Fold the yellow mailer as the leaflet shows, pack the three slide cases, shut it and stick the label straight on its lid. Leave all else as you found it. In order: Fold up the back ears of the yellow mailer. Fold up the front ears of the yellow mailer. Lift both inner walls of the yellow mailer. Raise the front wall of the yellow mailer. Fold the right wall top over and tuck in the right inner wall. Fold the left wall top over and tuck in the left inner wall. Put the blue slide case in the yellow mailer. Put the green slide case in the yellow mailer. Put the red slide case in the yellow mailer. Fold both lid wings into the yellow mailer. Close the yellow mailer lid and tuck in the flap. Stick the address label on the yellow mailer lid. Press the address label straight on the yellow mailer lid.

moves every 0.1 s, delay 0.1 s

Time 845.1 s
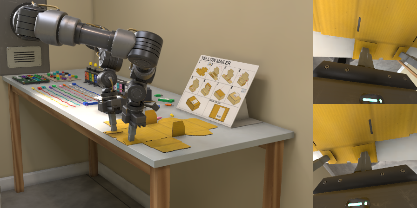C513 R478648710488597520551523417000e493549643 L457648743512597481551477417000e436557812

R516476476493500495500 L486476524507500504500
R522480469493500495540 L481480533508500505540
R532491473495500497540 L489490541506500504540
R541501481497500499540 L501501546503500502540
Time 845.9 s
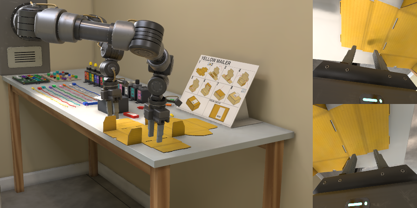C513 R506643694494599509552511415051e493541639 L456643775506599491552489415051e428547831

R541506488 L507506542501500501500
R534505491499500499500 L506505535
R520503495 L505503521501500500500
R508501498
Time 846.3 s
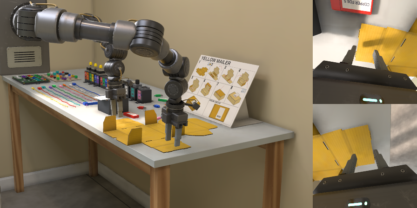C513 R519645690495600508552509415051e494541642 L458645789505600492552491415051e423546837

R501500499 L500500500
hold
hold
hold
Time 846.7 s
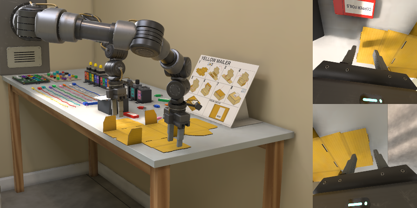C513 R520645690495600508552509415051e494541642 L458645789505600492552491415051e423546837

R500508502 L500508499
R500515503 L501515497
R500516503 L502516496
R499511504 L503511496e504506493
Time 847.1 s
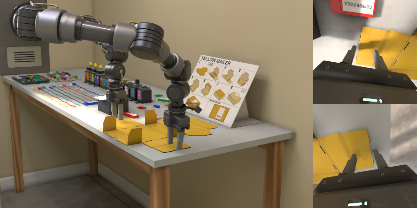C513 R520649691495600508552509415051e494544644 L459649789505600492552491415051e423549836

R497506505 L503505494e505501493
R495505507 L504504492
R494504508501499501500 L505503491
R495503508 L505502492
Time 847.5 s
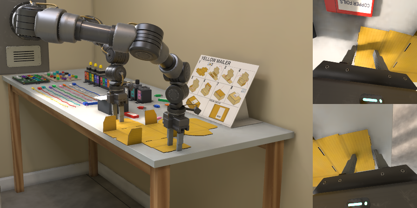C513 R519650692497600506553507415051e494545646 L459650787504600494552493415051e426549833

R496499506 L504498495498499499500
R496493506 L503492496
R496485508 L504484494
R494479510 L505479491
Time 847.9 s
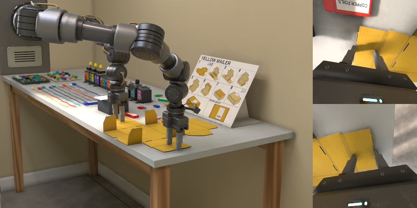C513 R519647692497600506553507415052e494543645 L460648787503600494553493415052e426547833

R491479513 L507478487
R492482513 L507481487
R499495502 L501493497
R507508490 L493508510
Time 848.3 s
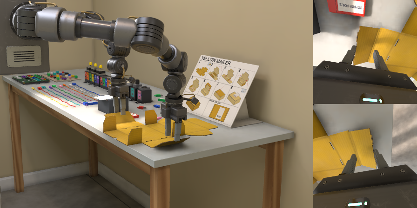C513 R518640694497600506553507415051e495539645 L461640785504600494553493415051e427543833

R510520484 L490521516
R508523489 L492524513
R501520497 L497519504
R497512505 L502512495
